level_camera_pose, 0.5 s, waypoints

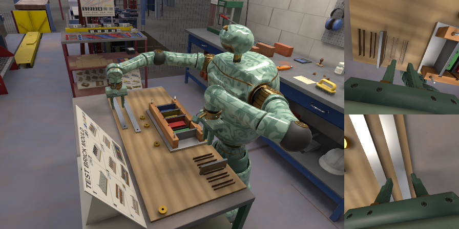R -277 650 1071, 0 100 1, -92 0 -40, 46. L 178 576 711, 1 100 0, -40 0 92, 28. Base. Camera 1564, 3 54 84, 100 -5 0
R431662518500600501408500460046 L544644428501600500460500592028 B500500500

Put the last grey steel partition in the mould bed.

L553653412501600500460501592028
